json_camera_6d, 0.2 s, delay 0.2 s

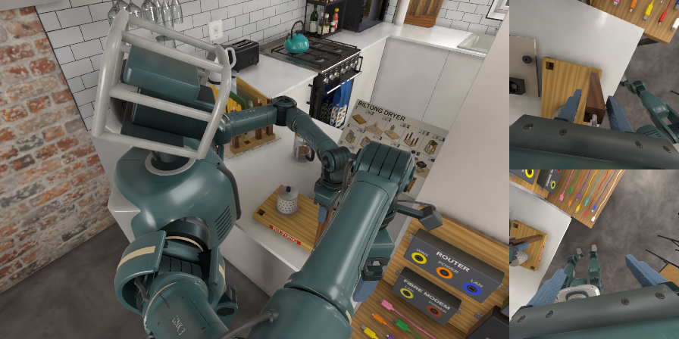R 164 158 524, 0 76 65, 4 65 -76, 110. L 218 133 931, 1 76 65, -60 52 -61, 46. Base. Camera 899, 0 -76 -65
{"right": {"position": [0.164, 0.158, 0.524], "rotation": [0.999, -0.028, 0.026, 0.038, 0.649, -0.760], "gripper": 0.110}, "left": {"position": [0.218, 0.133, 0.931], "rotation": [0.800, 0.382, -0.462, -0.600, 0.520, -0.608], "gripper": 0.046}, "base": [0.000, 0.000, 0.000]}

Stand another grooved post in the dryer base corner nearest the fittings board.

{"right": {"position": [0.164, 0.158, 0.524], "rotation": [0.999, -0.028, 0.026, 0.038, 0.649, -0.760], "gripper": 0.110}, "left": {"position": [0.218, 0.117, 0.917], "rotation": [0.800, 0.383, -0.462, -0.600, 0.520, -0.608], "gripper": 0.046}, "base": [0.000, 0.000, 0.000]}
